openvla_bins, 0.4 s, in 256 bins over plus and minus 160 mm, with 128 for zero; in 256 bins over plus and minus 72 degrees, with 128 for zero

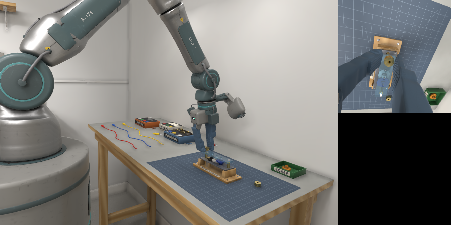R 148 127 857, 10 96 25, 87 -21 45, 25. Base. Camera 344, 4 -98 -17

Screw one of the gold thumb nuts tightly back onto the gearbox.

122 127 132 132 51 114 72 128 128 128
